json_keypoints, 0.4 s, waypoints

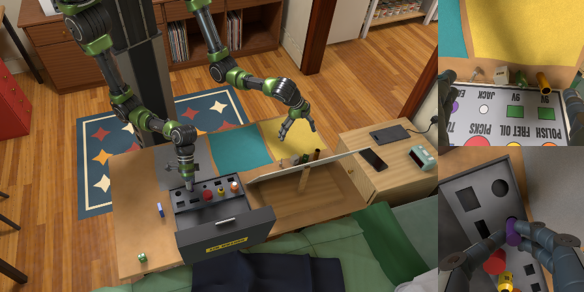R 546 -181 80, -3 2 -100, -81 59 3, 9, tips 0 -13 145, 12 12 146, -12 14 146. L 670 302 138, 19 -9 -98, 41 91 -1, 126, tips 0 75 145, 12 -74 147, -12 -74 147. Base. Camera 1204 -511 1198, -51 38 -77, 63 78 -4
{"right": {"points": [549.0, -182.6, 200.2, 557.2, -189.2, 79.8, 534.0, -172.2, 80.7], "thumb": [0.0, -12.8, 145.0], "index": [11.5, 12.4, 146.4], "middle": [-11.5, 13.6, 146.1]}, "left": {"points": [647.2, 312.6, 254.9, 699.4, 368.7, 137.2, 640.2, 235.1, 138.0], "thumb": [0.0, 75.2, 145.4], "index": [11.5, -74.1, 146.5], "middle": [-11.5, -74.1, 146.5]}, "base": [0.0, 0.0, 0.000]}

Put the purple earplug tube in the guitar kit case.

{"right": {"points": [549.2, -181.8, 197.7, 553.7, -185.8, 77.5, 537.5, -174.0, 78.1], "thumb": [0.0, -5.9, 142.3], "index": [11.5, 7.6, 144.5], "middle": [-11.5, 8.7, 144.1]}, "left": {"points": [647.4, 312.8, 254.7, 699.7, 368.8, 136.9, 641.2, 234.9, 138.0]}}
